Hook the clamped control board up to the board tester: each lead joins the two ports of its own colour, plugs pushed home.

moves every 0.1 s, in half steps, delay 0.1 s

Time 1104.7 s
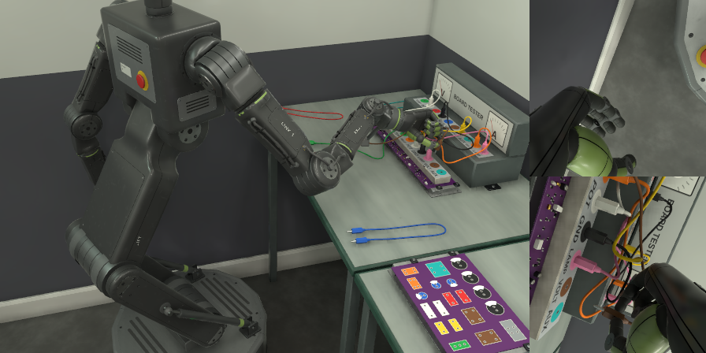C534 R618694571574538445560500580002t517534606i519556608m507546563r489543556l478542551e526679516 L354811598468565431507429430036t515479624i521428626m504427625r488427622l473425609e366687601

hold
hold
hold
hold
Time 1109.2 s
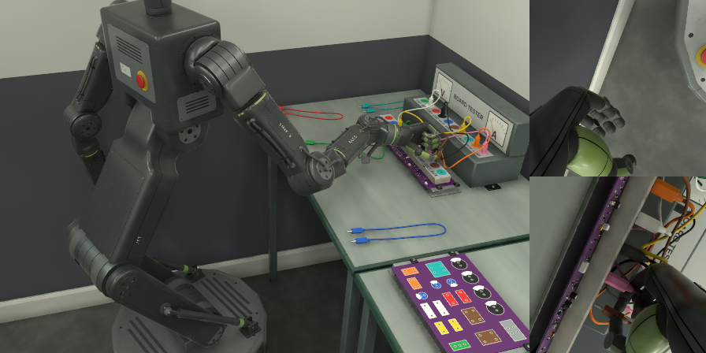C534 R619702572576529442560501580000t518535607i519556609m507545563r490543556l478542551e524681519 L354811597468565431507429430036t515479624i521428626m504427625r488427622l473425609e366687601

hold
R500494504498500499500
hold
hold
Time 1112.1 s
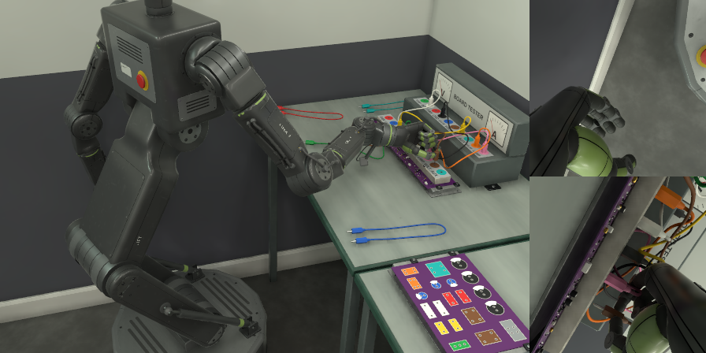C534 R617701573578521440561502580000t518535607i519556609m507545563r490543556l478542551e523682519 L354811598468565431507429430036t515479624i521428626m504427625r488427622l473425609e366687601

hold
R498498503t502519489i504482487
R498502503t501514492i503485490m500501499r500500499
R498506503t501510494i502489493
R498506503t501512493i503487492
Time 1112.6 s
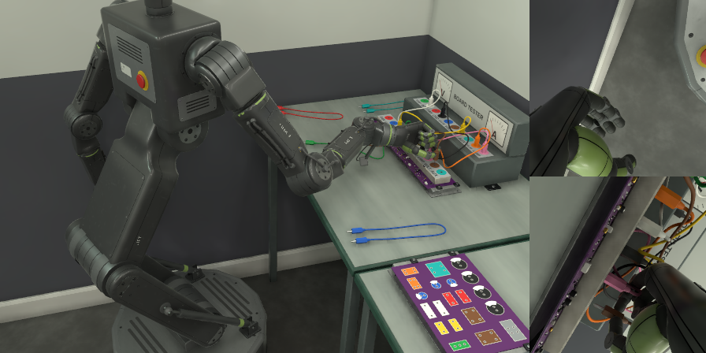C534 R617701573578521440561502580001t518535607i518556609m507546563r490543556l478542551e523682520 L354811598468565431507429430036t515479624i521428626m504427625r488427622l473425609e366687601

R499506502t501515492i503485490
R499508502t502517491i504484489
R499510502t502518489i504482487m500499500
R499510502t502520488i504481486
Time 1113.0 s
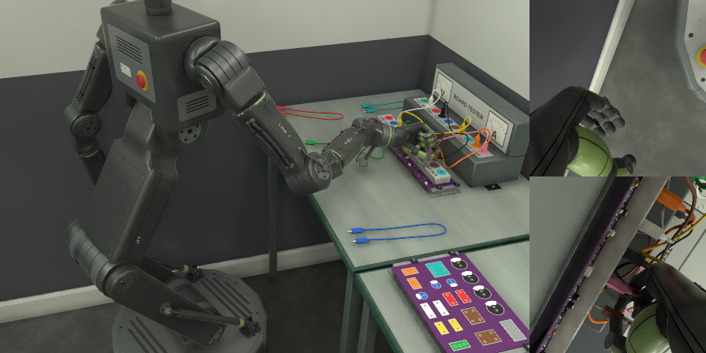C534 R617702573578521441561501580001t518535607i518556609m507546563r490543555l478542551e523682520 L354811597468565431507429430036t515479624i521428626m504427625r488427622l473425609e366687601

R500510500t503521487i505480485
R500510500t502521487
hold
R502500501500500500500
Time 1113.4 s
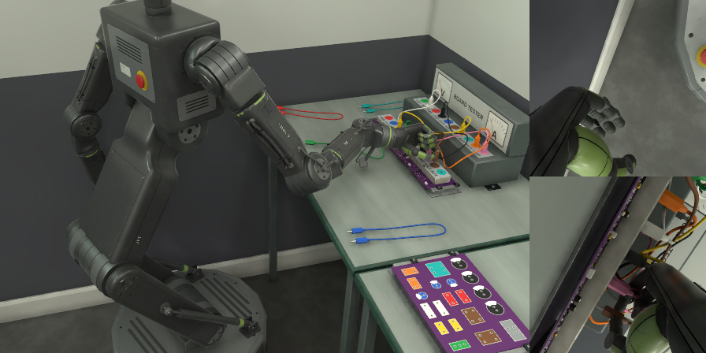C534 R617702573578521441561501580001t518535607i518556609m507545563r490543555l478542551e523683520 L354811597468565431507429430036t515479624i521428626m504427625r488427622l473425609e366687601

R500500500
hold
hold
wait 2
R498494499496498500500
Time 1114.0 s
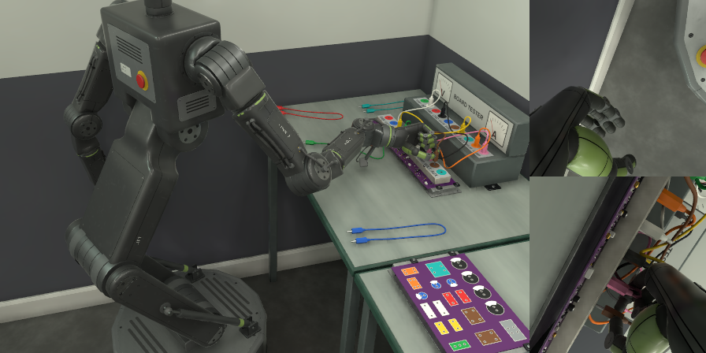C534 R617702573578522441561501579001t518535607i518556609m507545563r490543555l478542551e523683520 L354811598468565431507429430036t515479624i521428626m504427625r488427622l473425609e366687601

R499488497
R499490497
R498494499500500500500t502517490i504483488
Rt501512493i503487492m500500499
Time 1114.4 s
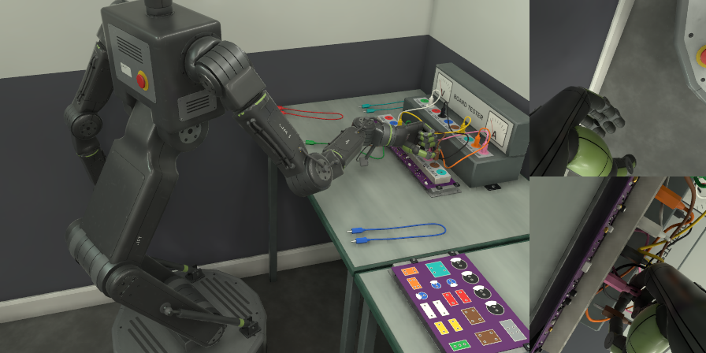C534 R617701573578521441560502580001t518535607i518556609m507545563r490543555l478542551e523682519 L354811598468565431507429430036t515479624i521428626m504427625r488427622l473425609e366687601

Rt501510494i502489493
hold
R503498502
R505500503
R503502502
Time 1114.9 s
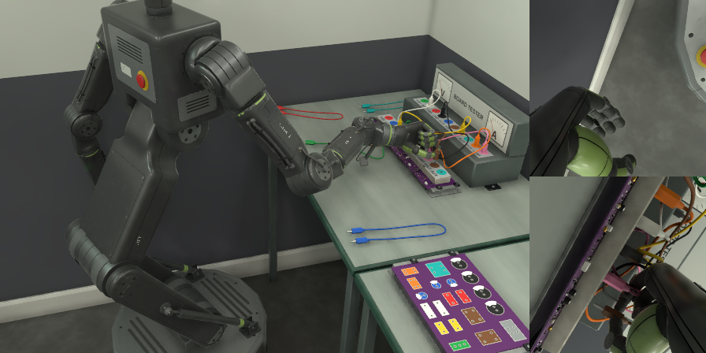C534 R617701573578521441560502580001t518534607i518556609m507545562r490543555l478542551e523682520 L354811598468565431507429430036t515479624i521428626m504427625r488427622l473425609e366687601

R502504501
R502506501
R501508503
R501508503t501513493i503487492m500500501
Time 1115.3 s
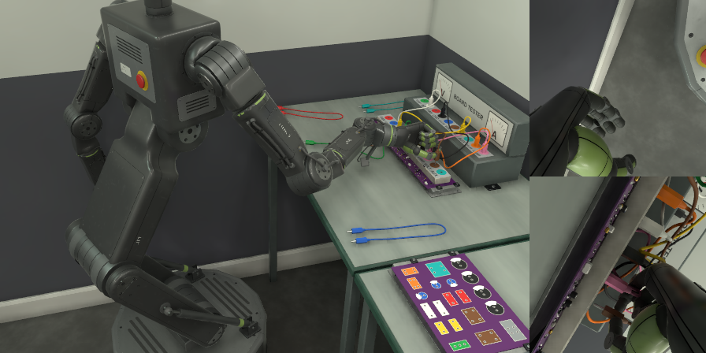C534 R618702573578521441560502580001t518534607i518556609m507545562r490543555l478542551e523682520 L354811598468565431507429430036t515479624i521428626m504427625r488427622l473425609e366687601

R500508500t501515492i503486490
R500508500t502517491i504484489
R500510500t502518490i504482488
R500510500t502520488i504481486
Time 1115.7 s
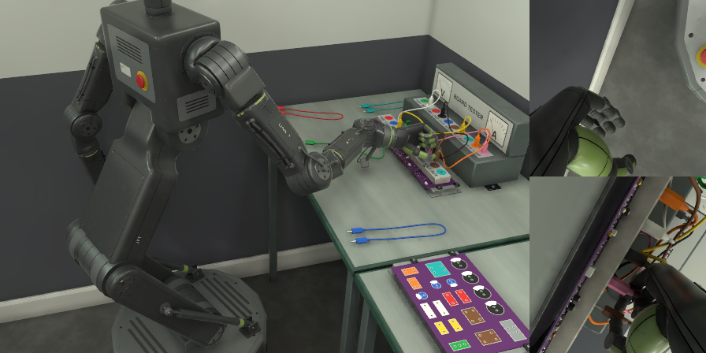C534 R618702573578521441560501580001t518535607i518556609m507545563r490543555l478542551e523682520 L354811598468565431507429430036t515479624i521428626m504427625r488427622l473425609e366687601

R502500501500500500500t503521487i505480485
R500500500499500502500
Rt502521487
hold
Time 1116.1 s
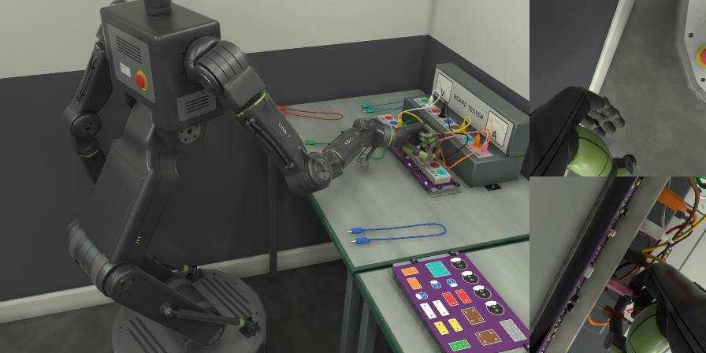C534 R618702573578521441560501580001t518535607i518556609m507545563r490543555l478542551e523682520 L354811598468565431507429430036t515479624i521428626m504427625r488427622l473425609e366687601

hold
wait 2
R500500500497500501500
R500496500
R498496499
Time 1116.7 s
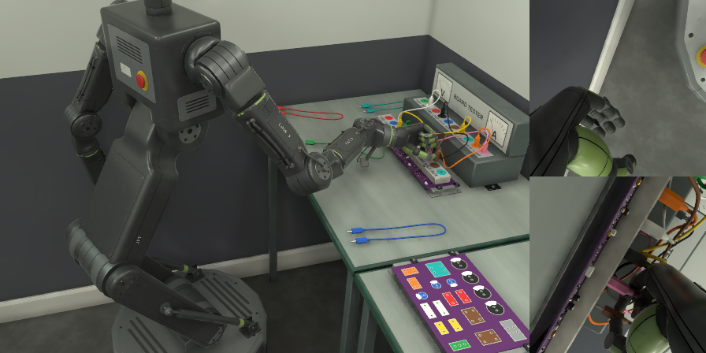C534 R618702573578521441560502580001t518535607i518556609m507545563r490543555l478542551e523682520 L354811598468565431507429430036t515479624i521428626m504427625r488427622l473425609e366687601

R498498496
R498500496t502516491i504484489m499500499
R498502499t501512494i503488493
R498506499t501513493i503487492
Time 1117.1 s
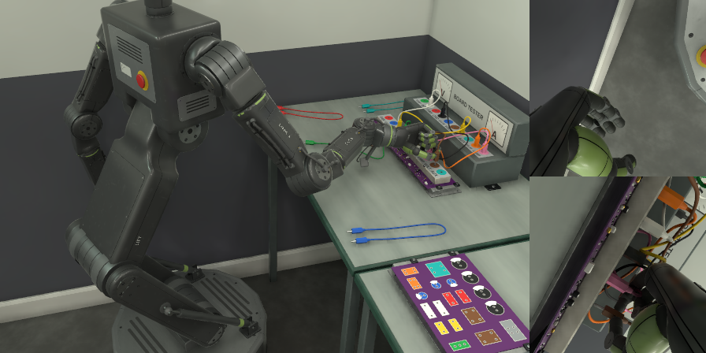C534 R617702573578521441560502580001t518535607i518556609m506546563r490543555l478542551e523682519 L354811598468565431507429430036t515479624i521428626m504427625r488427622l473425609e366687601

R500508500t501515492i503485490
R500508500t502517490i504483488
R498508499t502519489i504482487
R498510499t502521487i504480485
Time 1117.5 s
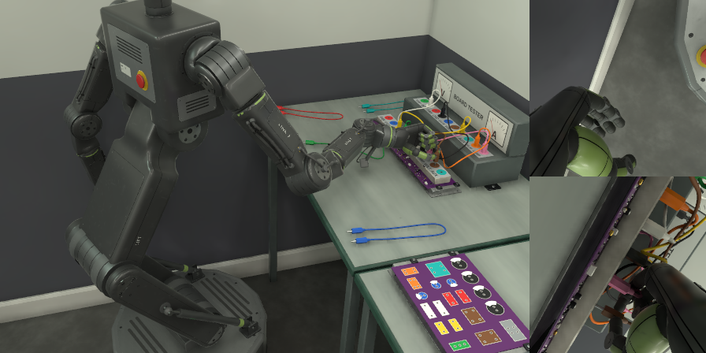C534 R617702573578521441560502580001t518535607i519556609m506546563r490543555l478542551e523682520 L354811598468565431507429430036t515479624i521428626m504427625r488427622l473425609e366687601

R498510499
R498510499
R499510497
R499510497
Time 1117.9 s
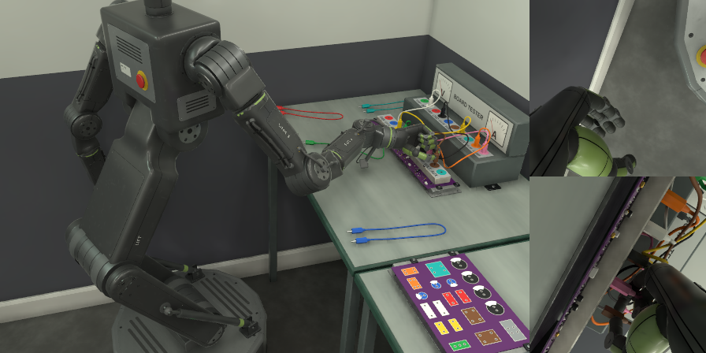C534 R617703573578521441560502580001t518535607i519556609m506546563r490543555l478542551e523683520 L354811598468565431507429430036t515479624i521428626m504427625r488427622l473425609e366687601

R502500501500500500500
R501500498
hold
hold
